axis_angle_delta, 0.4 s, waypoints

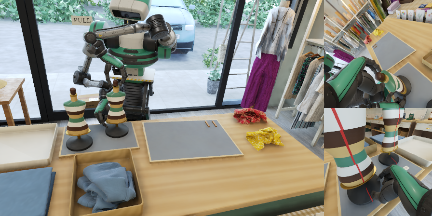R 445 -47 40, 32 53 -79, 85 -53 -1, 21, tips 16 22 125, 15 72 125, 6 43 74, -10 41 66, -21 39 59. L 467 -5 288, 0 -1 -100, 21 -98 1, 33, tips 15 -23 125, 23 -71 125, 6 -71 125, -10 -40 66, -21 -39 59. Base. Camera 1429 239 697, -88 -2 -48, -6 100 7

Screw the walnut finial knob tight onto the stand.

right position: 0.0 0.0 -0.6; rotation: -0.55 0.83 -0.08 0.7; gripper: 2.4; thumb: -0.6 -0.2 0.0; index: 0.0 0.0 0.0; middle: 0.0 0.0 0.0; ring: 0.0 -0.1 0.0; little: 0.0 0.0 0.0
left position: 0.1 0.2 -0.1; rotation: -0.14 0.60 -0.79 0.1; gripper: 2.7; thumb: 0.0 -0.2 0.0; index: 0.0 0.2 0.0; middle: 0.0 0.2 0.0; little: 0.0 0.0 0.0
base: 0.0 0.0 0.0
